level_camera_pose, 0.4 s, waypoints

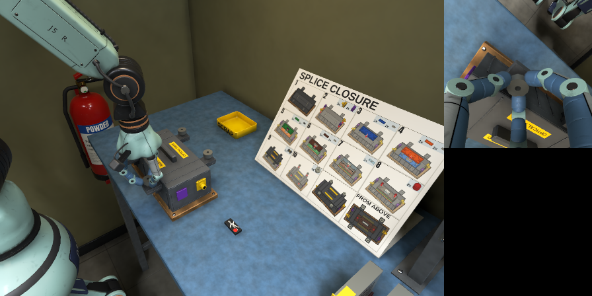R -189 470 511, 0 100 0, -72 0 70, 20, tips 0 -17 146, 16 8 146, -15 10 146. Base. Camera 581, -1 60 80, 100 2 0
R453618378500600500428500570020t500500500i500500500m500500500 B500500500

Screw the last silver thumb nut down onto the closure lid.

R453617378499600500510500599004t500512494i482491490m515490491
